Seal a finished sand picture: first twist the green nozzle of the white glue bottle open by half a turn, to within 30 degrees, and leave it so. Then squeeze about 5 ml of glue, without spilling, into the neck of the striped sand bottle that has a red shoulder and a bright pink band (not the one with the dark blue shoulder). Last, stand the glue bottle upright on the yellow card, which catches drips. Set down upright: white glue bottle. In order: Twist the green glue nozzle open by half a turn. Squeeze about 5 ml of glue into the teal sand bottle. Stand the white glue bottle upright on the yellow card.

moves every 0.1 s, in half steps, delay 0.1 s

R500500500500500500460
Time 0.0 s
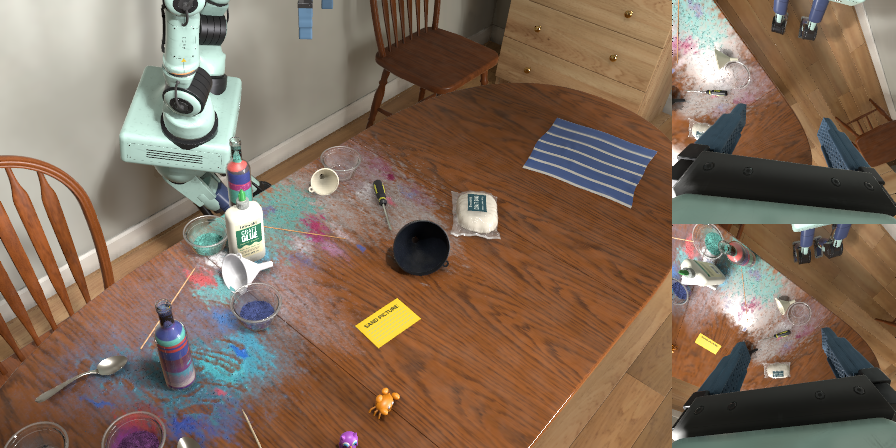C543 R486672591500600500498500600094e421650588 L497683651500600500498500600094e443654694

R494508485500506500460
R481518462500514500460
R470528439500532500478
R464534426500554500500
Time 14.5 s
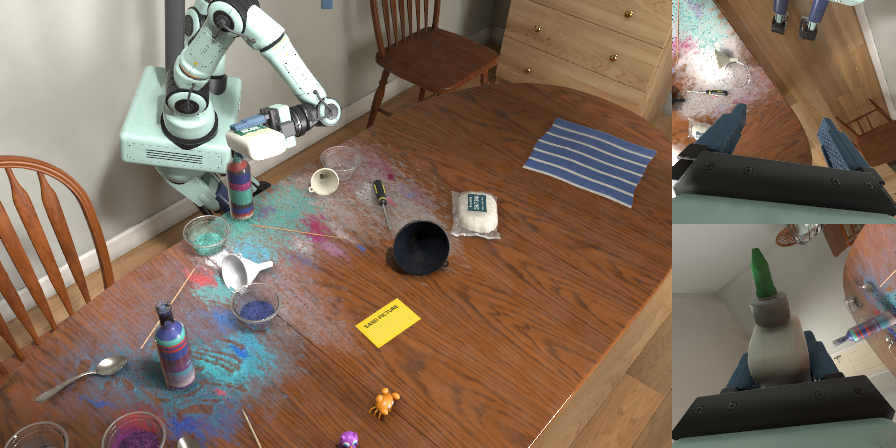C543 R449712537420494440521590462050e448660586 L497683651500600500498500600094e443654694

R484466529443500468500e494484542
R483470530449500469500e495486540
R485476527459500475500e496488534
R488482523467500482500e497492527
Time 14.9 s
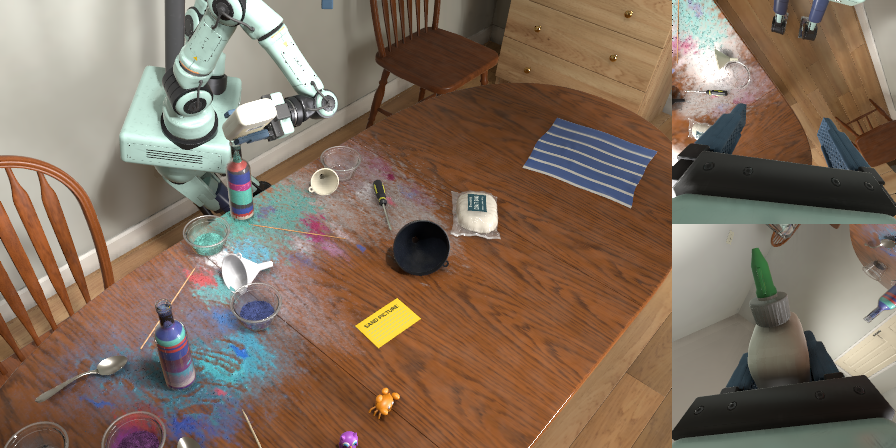C543 R447706542419490443537568436050e447658592 L497683651500600500498500600094e443654694

R493490513480500488500e500496516
R497494506
hold
hold
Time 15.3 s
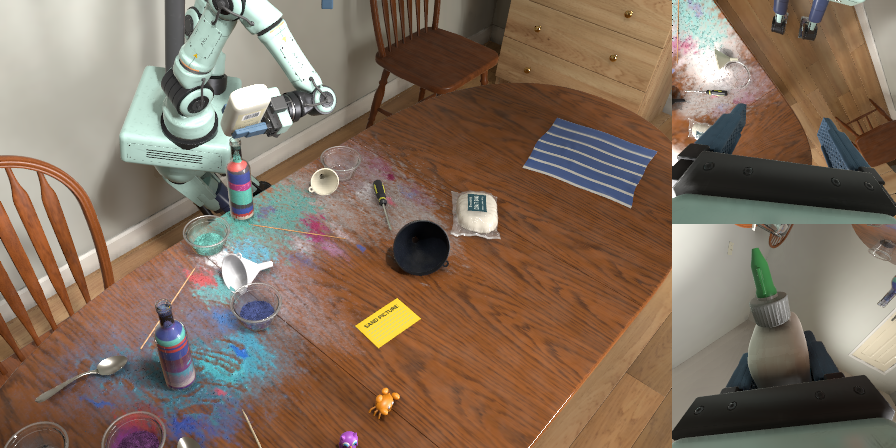C543 R446704544418489444541557429050e446656596 L497683651500600500498500600094e443654694

hold
hold
hold
hold
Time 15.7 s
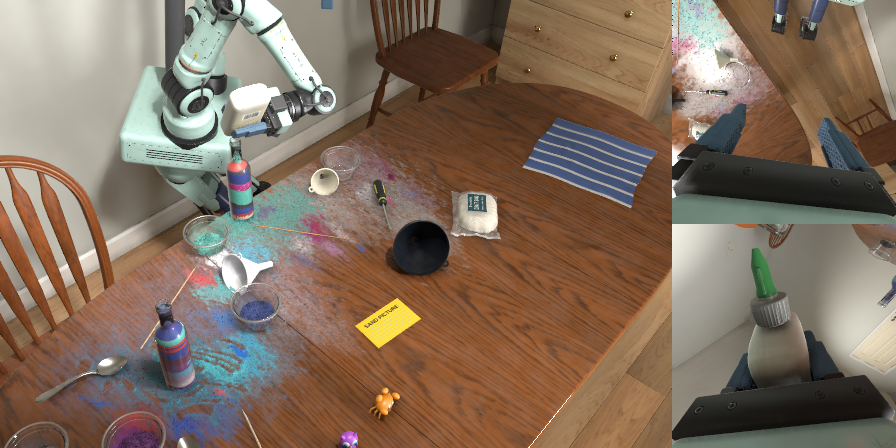C543 R446704544418489444541557429050e446656596 L497683651500600500498500600094e443654694

hold
hold
hold
hold
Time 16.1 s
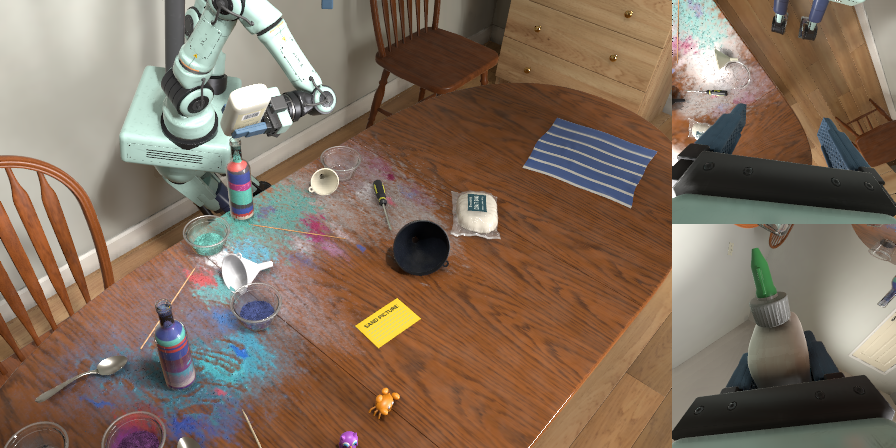C543 R446704544418489444541557429050e446656596 L497683651500600500498500600094e443654694

hold
hold
hold
hold
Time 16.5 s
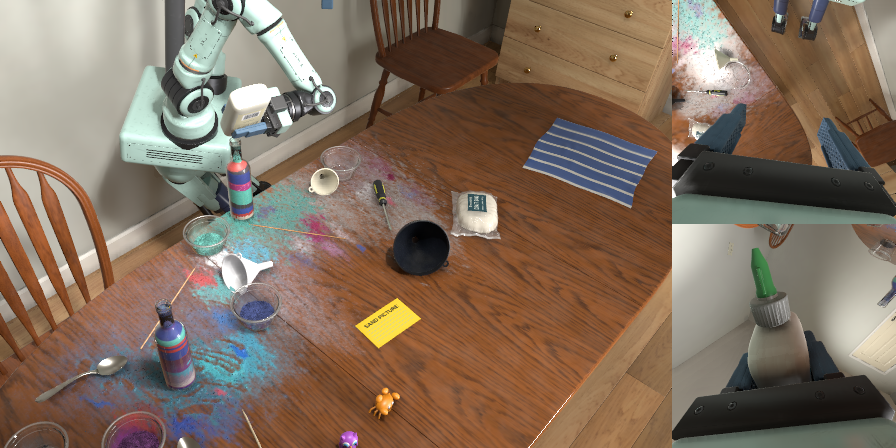C543 R446704544418489444541557429050e446656596 L497683651500600500498500600094e443654694

hold
hold
hold
hold
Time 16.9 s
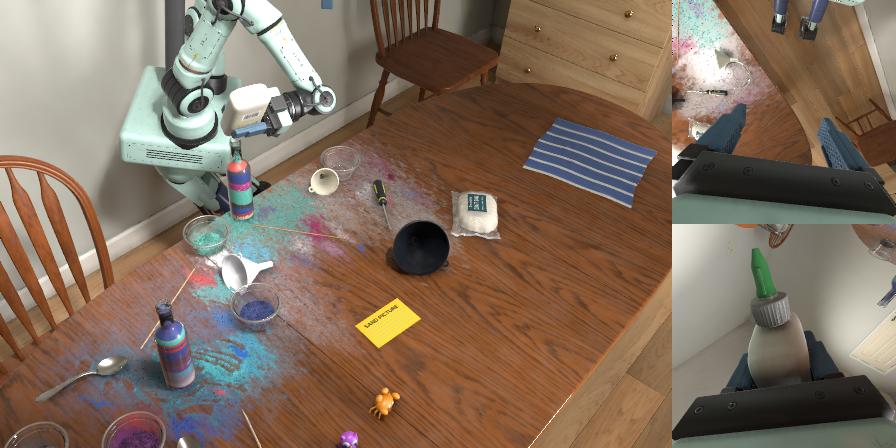C543 R446704544418489444541557429050e446656596 L497683651500600500498500600094e443654694

hold
hold
hold
hold
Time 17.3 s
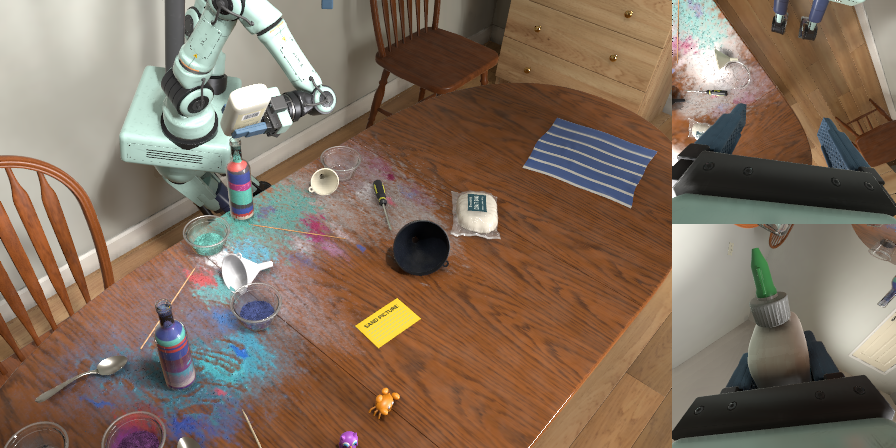C543 R446704544418489444541557429050e446656596 L497683651500600500498500600094e443654694

hold
hold
hold
hold
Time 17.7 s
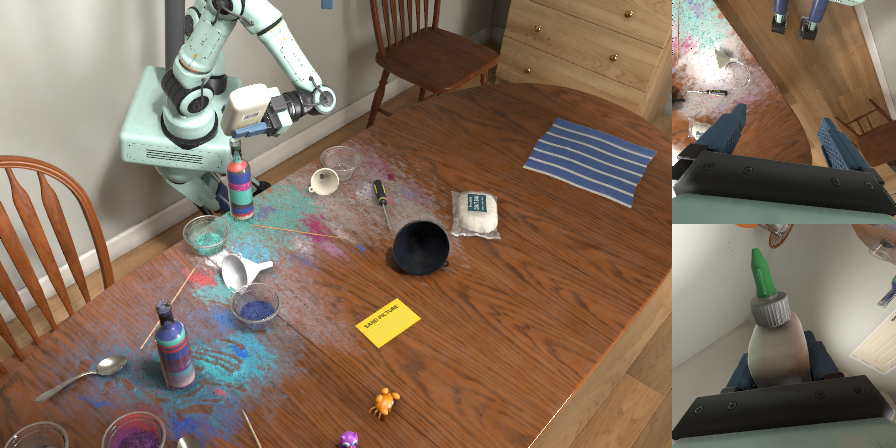C543 R446704544418489444541557429050e446656596 L497683651500600500498500600094e443654694

hold
hold
hold
hold
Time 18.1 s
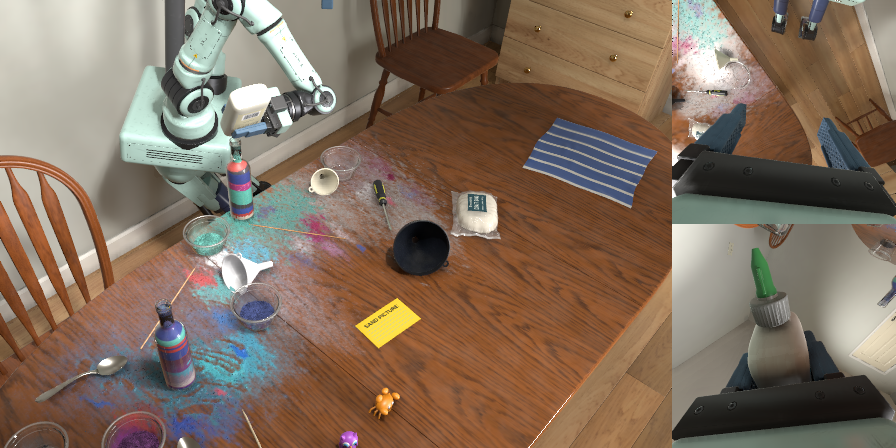C543 R446704544418489444541557429050e446656596 L497683651500600500498500600094e443654694

hold
hold
hold
hold
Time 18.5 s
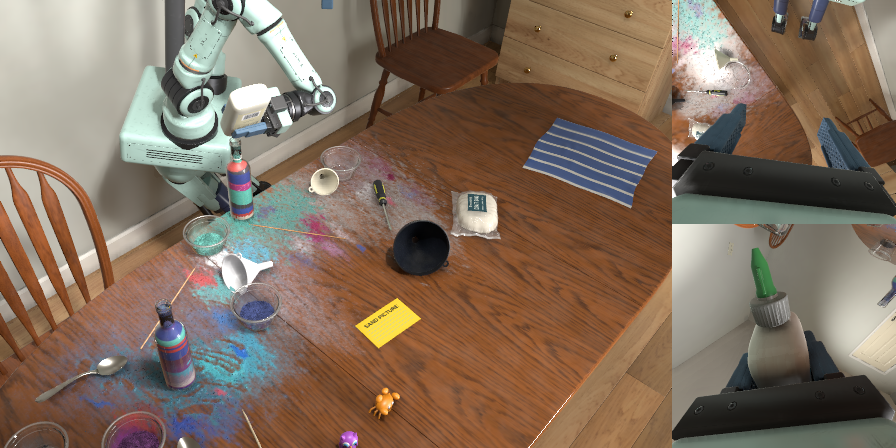C543 R446704544418489444541557429050e446656596 L497683651500600500498500600094e443654694

hold
hold
hold
hold
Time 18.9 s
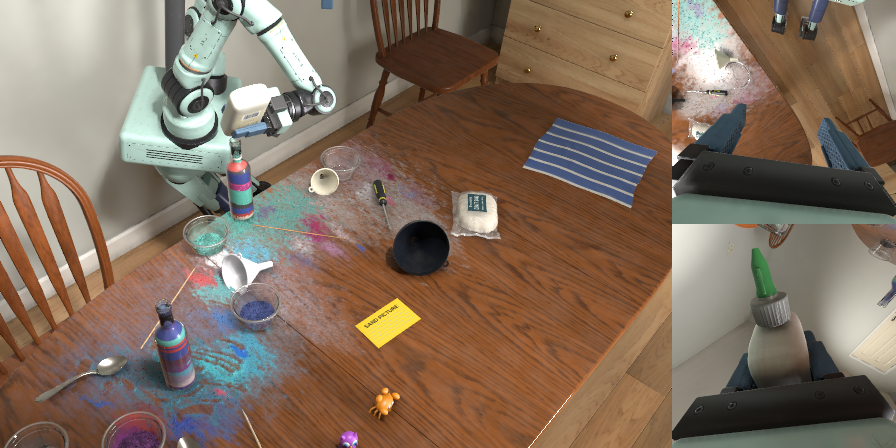C543 R446704544418489444541557429050e446656596 L497683651500600500498500600094e443654694

hold
hold
hold
hold
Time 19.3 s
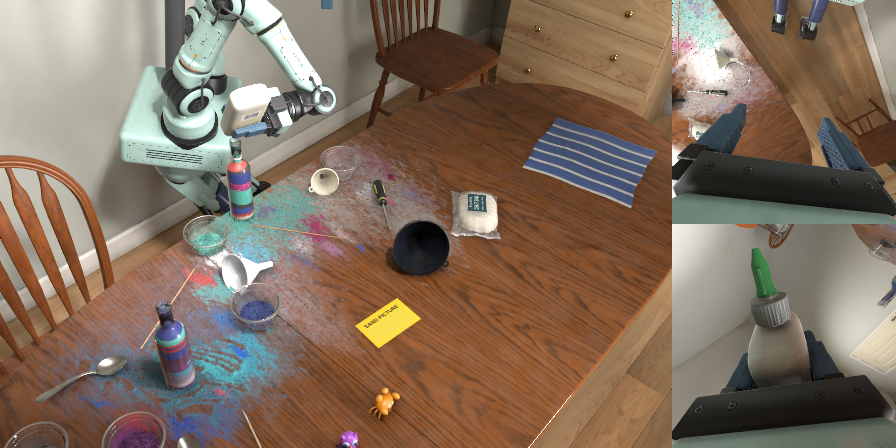C543 R446704544418489444541557429050e446656596 L497683651500600500498500600094e443654694

hold
hold
hold
hold
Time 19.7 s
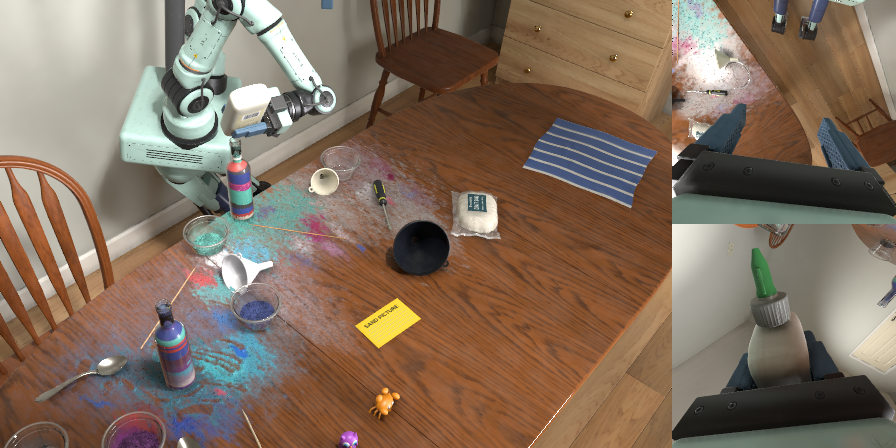C543 R446704544418489444541557429050e446656596 L497683651500600500498500600094e443654694

hold
hold
hold
hold
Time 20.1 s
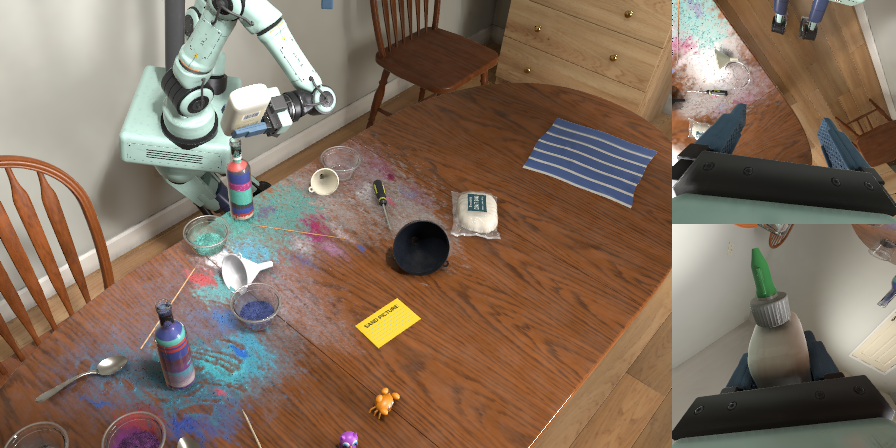C543 R446704544418489444541557429050e446656596 L497683651500600500498500600094e443654694

hold
hold
hold
hold
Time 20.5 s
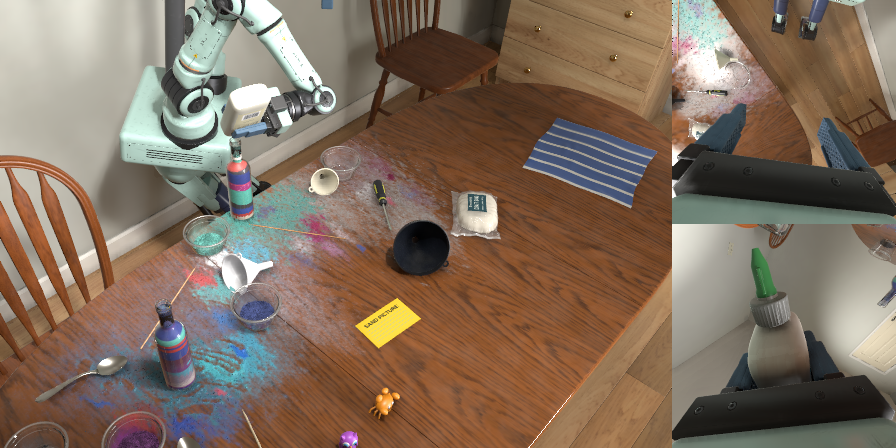C543 R446704544418489444541557429050e446656596 L497683651500600500498500600094e443654694

hold
hold
hold
hold
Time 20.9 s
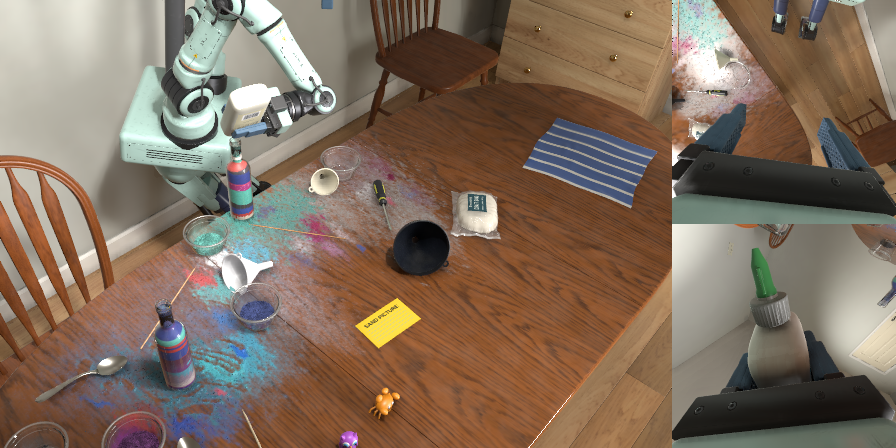C543 R446704544418489444541557429050e446656596 L497683651500600500498500600094e443654694

hold
hold
hold
hold
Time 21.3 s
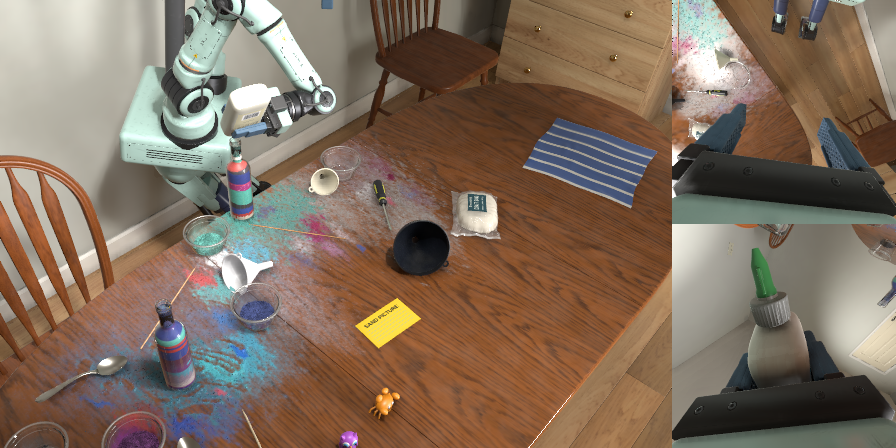C543 R446704544418489444541557429050e446656596 L497683651500600500498500600094e443654694

hold
hold
hold
hold
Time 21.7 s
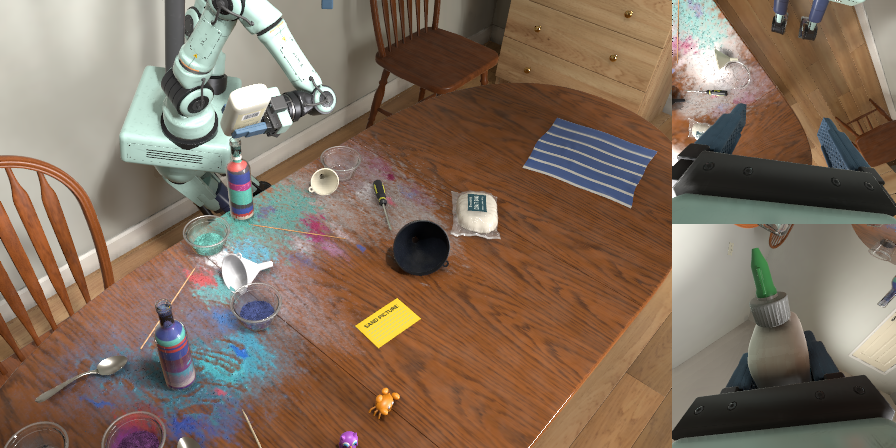C543 R446704544418489444541557429050e446656596 L497683651500600500498500600094e443654694

hold
hold
hold
hold
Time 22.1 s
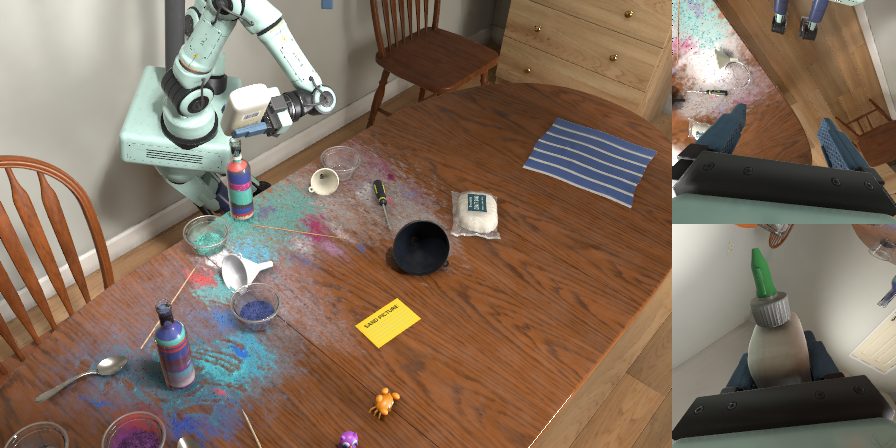C543 R446704544418489444541557429050e446656596 L497683651500600500498500600094e443654694

hold
R501502497
R503506496e515506515
R504510495e521508521
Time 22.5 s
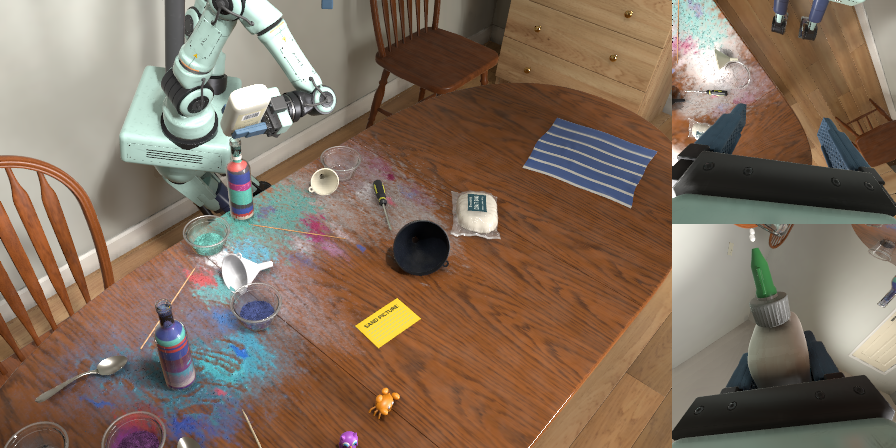C543 R446705544418489444541557429050e446656596 L497683651500600500498500600094e443654694

R503512496e522508522
hold
hold
R500500500
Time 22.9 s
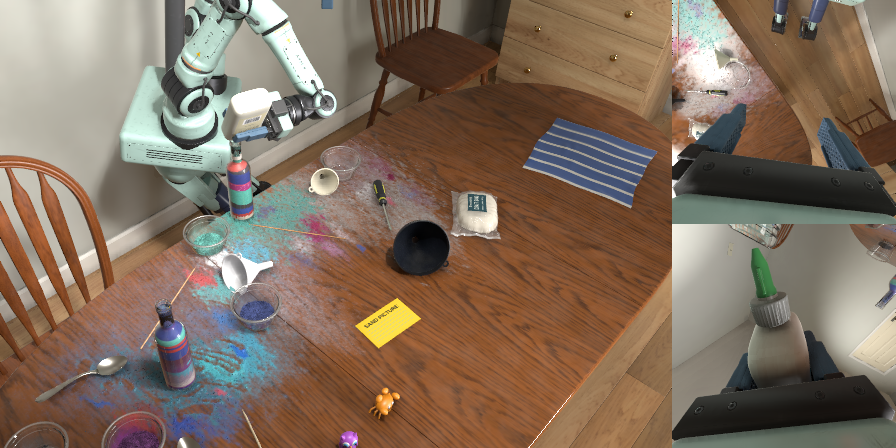C543 R446707543418489444541557429050e449658599 L497683651500600500498500600094e443654694

R500498500500500500492
hold
R500498500
hold
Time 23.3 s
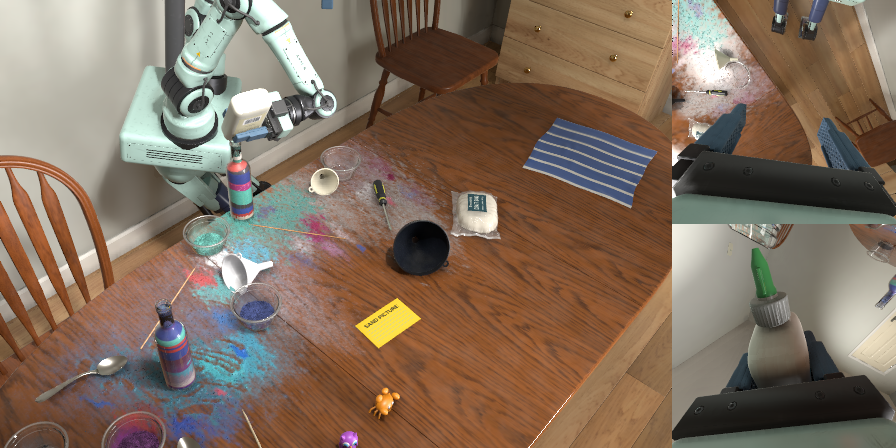C543 R446707543418489444541557429050e450658599 L497683651500600500498500600094e443654694

hold
hold
hold
hold
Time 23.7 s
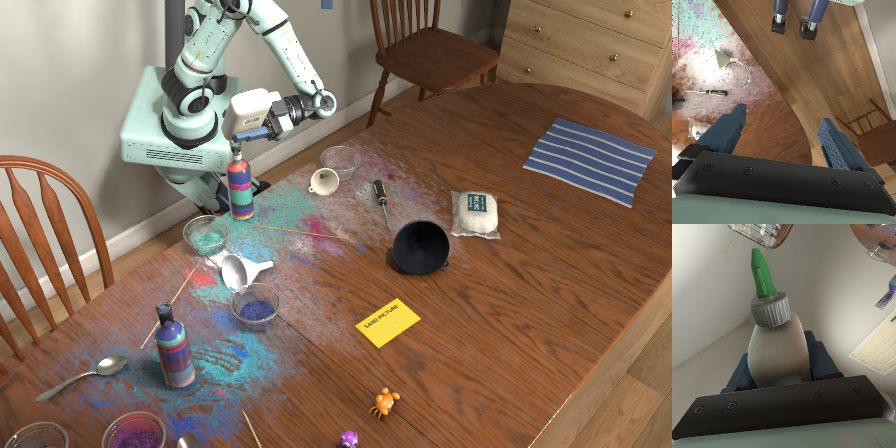C543 R446707543418489444541557429050e450658599 L497683651500600500498500600094e443654694

hold
hold
hold
hold
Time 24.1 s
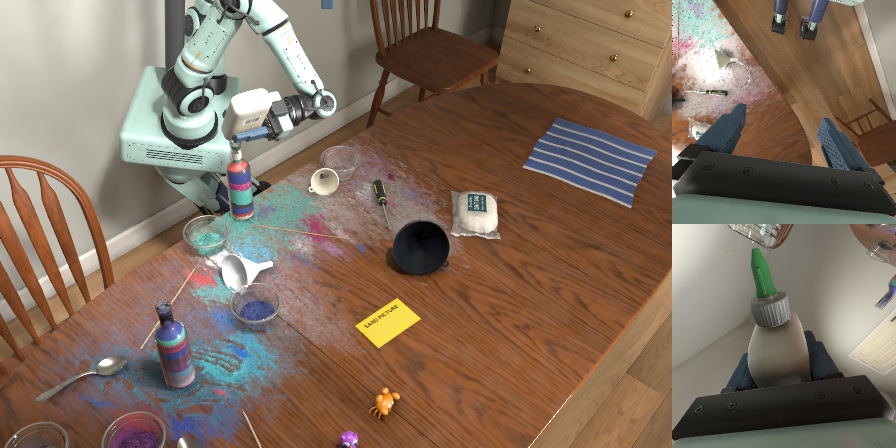C543 R446707543418489444541557429050e450658599 L497683651500600500498500600094e443654694

hold
hold
hold
hold
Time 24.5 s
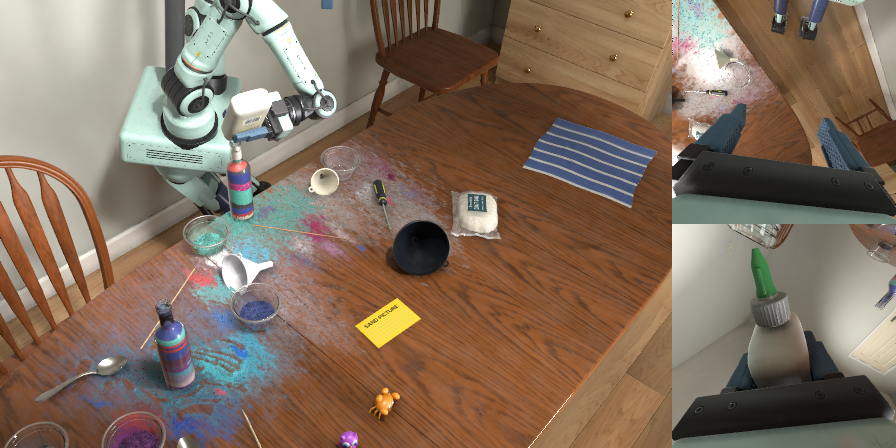C543 R446707543418489444541557429050e450658599 L497683651500600500498500600094e443654694

hold
hold
hold
hold
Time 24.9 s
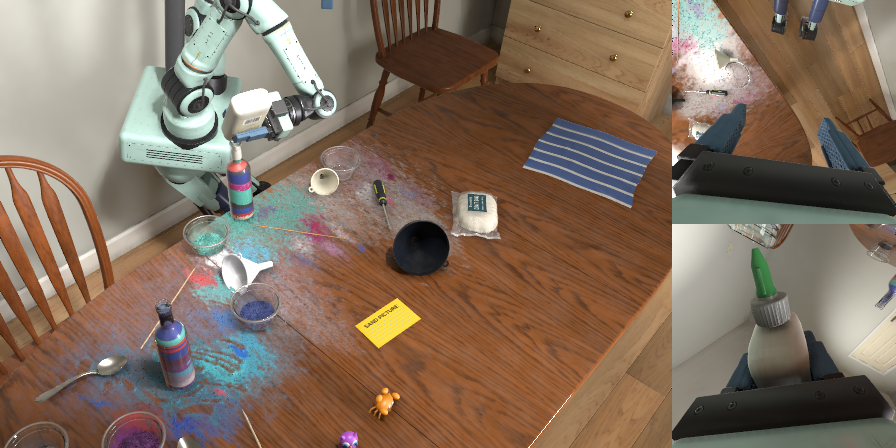C543 R446707543418489444541557429050e450658599 L497683651500600500498500600094e443654694

hold
hold
hold
hold
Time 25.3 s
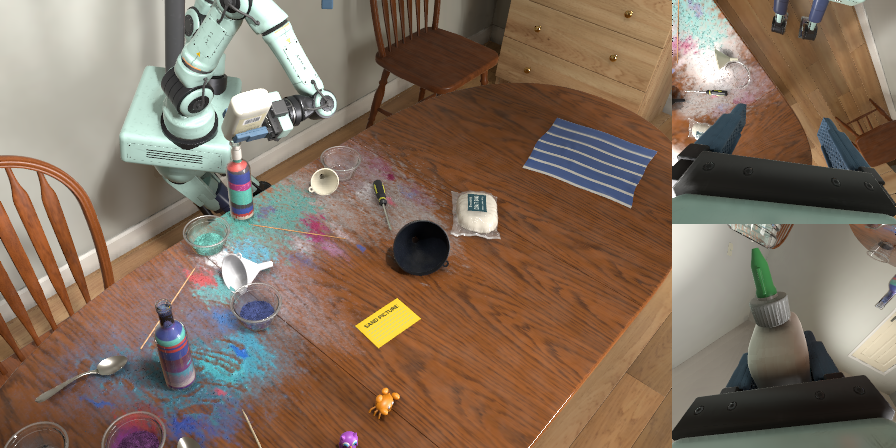C543 R446707543418489444541557429050e450658599 L497683651500600500498500600094e443654694

hold
hold
hold
hold
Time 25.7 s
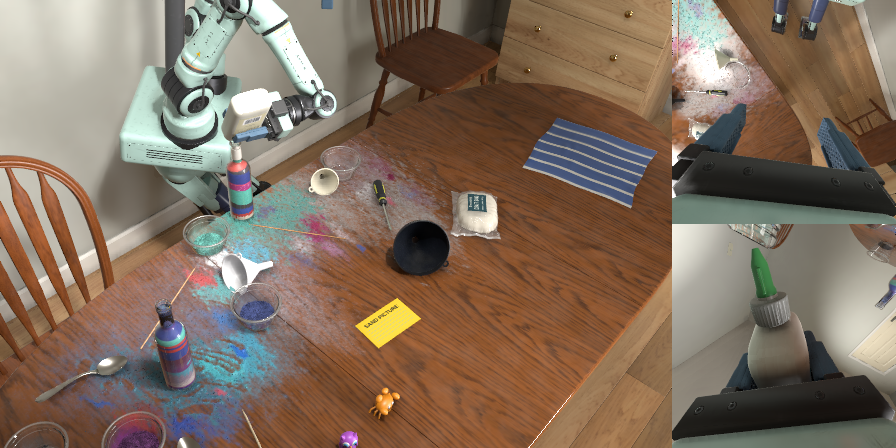C543 R446707543418489444541557429050e450658599 L497683651500600500498500600094e443654694

hold
hold
hold
hold
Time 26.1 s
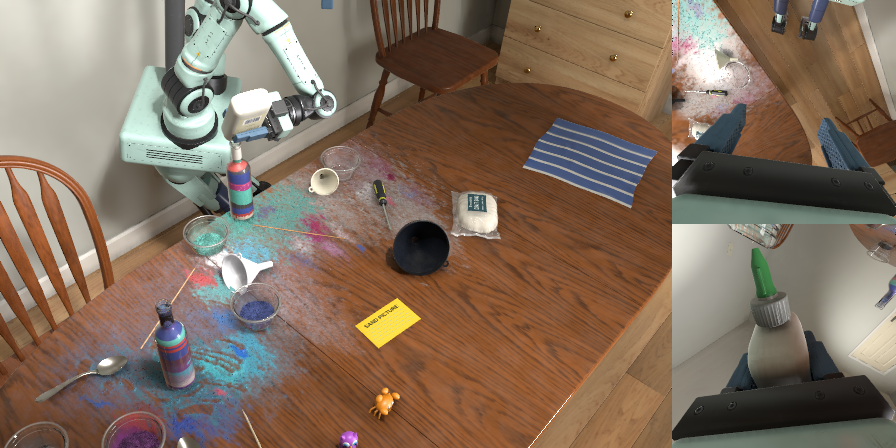C543 R446707543418489444541557429050e450658599 L497683651500600500498500600094e443654694

hold
hold
hold
hold
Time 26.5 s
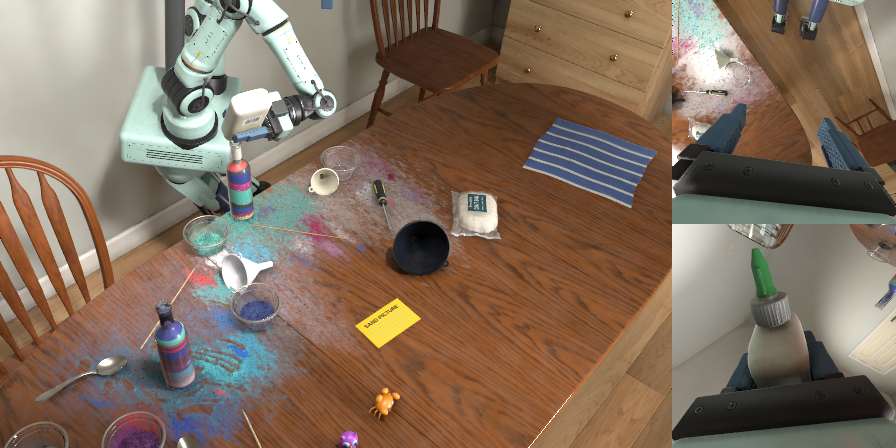C543 R446707543418489444541557429050e450658599 L497683651500600500498500600094e443654694

hold
hold
R500498500500500500506
hold
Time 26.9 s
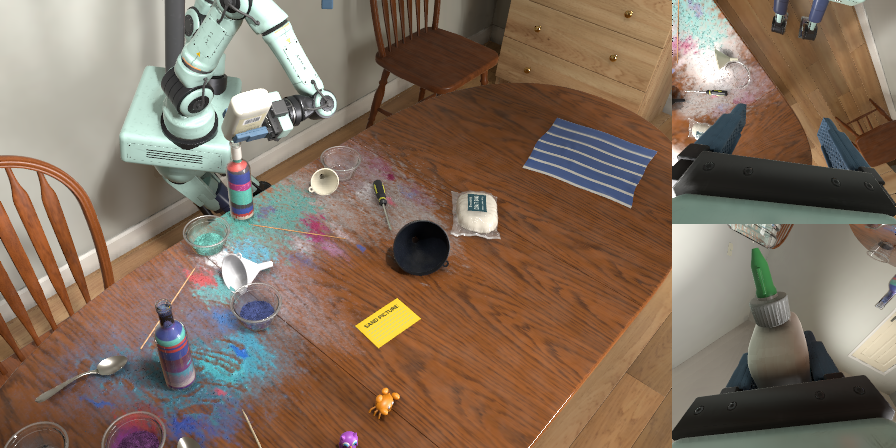C543 R446707543418489444541557429050e450658599 L497683651500600500498500600094e443654694

hold
hold
hold
hold
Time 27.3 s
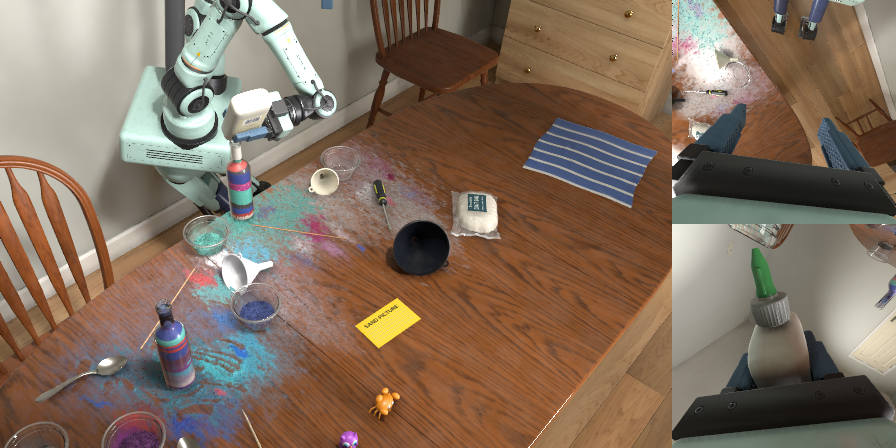C543 R446707543418489444541558429050e450658599 L497683651500600500498500600094e443654694

hold
hold
hold
hold
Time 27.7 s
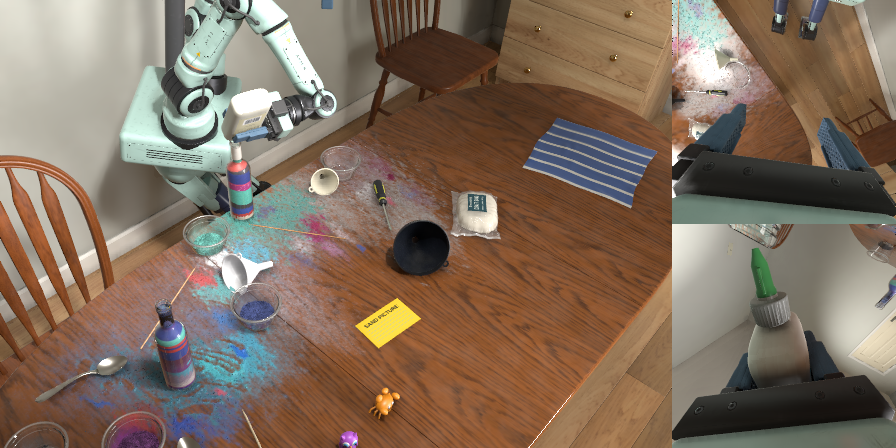C543 R446707543418489444541558429050e450658599 L497683651500600500498500600094e443654694

hold
hold
hold
hold
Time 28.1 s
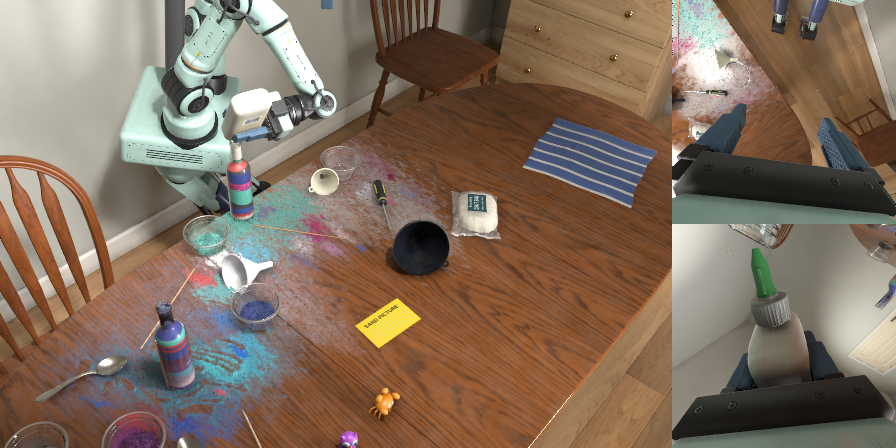C543 R446707543418489444541558429050e450658599 L497683651500600500498500600094e443654694

hold
hold
hold
hold
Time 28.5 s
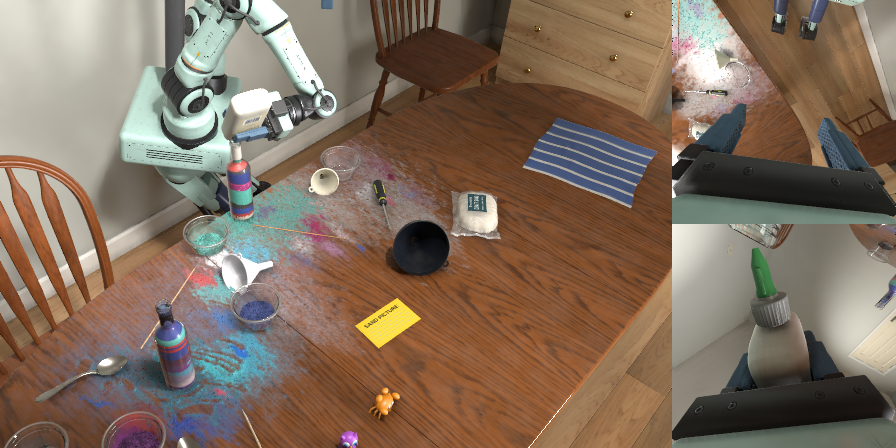C543 R446707543418489444541558429050e450658599 L497683651500600500498500600094e443654694

hold
hold
hold
hold
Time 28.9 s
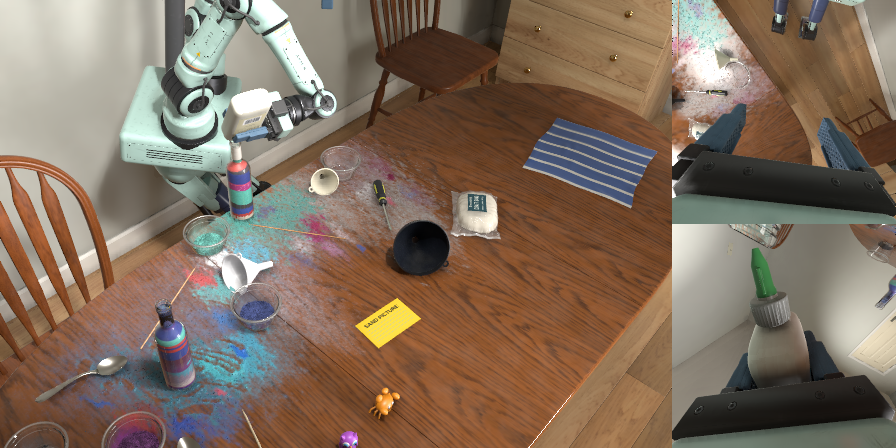C543 R446707543418489444541558429050e450658599 L497683651500600500498500600094e443654694

hold
hold
hold
hold
